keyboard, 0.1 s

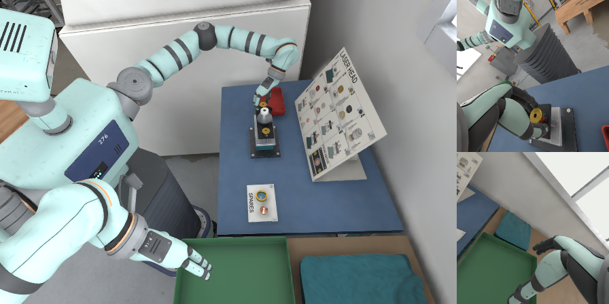R -133 450 84, 0 100 0, 91 0 -41, 81, tips 13 -10 103, 18 89 104, 3 90 105. L 61 645 666, 0 100 -1, 76 1 65, 33, tips 13 -16 105, 18 -61 106, 3 -61 105. Base. Camera 801, -9 82 57, 99 11 0

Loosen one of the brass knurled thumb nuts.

L> d1 e11 z2 index -1 -1 0
